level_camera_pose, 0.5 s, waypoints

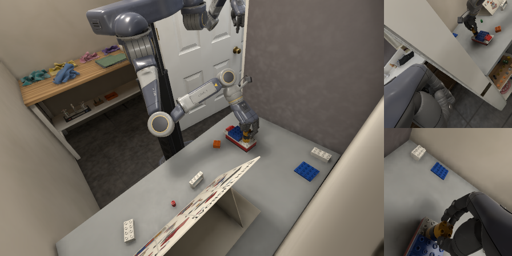R 166 555 557, 1 100 0, 59 0 -81, 23, tips 15 26 124, 23 64 125, 6 64 125, -10 43 56, -22 42 51. L 203 302 1046, 0 100 0, -33 0 95, 0, tips 21 -44 80, 17 -48 125, 6 -43 75, -10 -41 66, -23 -38 59. Base. Camera 651, -9 67 73, 99 13 0
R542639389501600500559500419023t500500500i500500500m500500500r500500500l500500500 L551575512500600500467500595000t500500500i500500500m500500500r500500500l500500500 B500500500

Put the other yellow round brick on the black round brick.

R542643389499600501560501420008t504538484i497481492m500482491 Lt501499500
